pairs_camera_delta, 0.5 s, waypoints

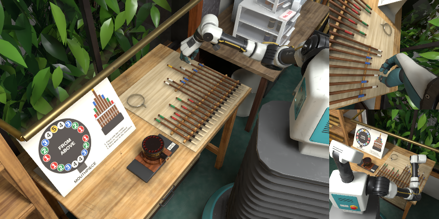R 124 -250 1531, 8 33 94, -90 43 -8, 10, tips 15 35 125, 24 59 126, 7 59 125, -10 40 66, -22 39 59. Base. Camera 1136, 0 -65 -76

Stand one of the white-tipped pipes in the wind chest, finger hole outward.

position x=+56 y=+28 z=+18 rotation rx=-23.8 ry=-19.1 rz=-14.2 grip=-1 thumb thumb_x=+0 thumb_y=+0 thumb_z=+0 index index_x=+0 index_y=+0 index_z=+0 middle middle_x=+0 middle_y=-1 middle_z=+0 ring ring_x=+0 ring_y=+0 ring_z=+0 little little_x=+1 little_y=+0 little_z=-1 | base forward=+0 left=+0 turn_left=+0.0
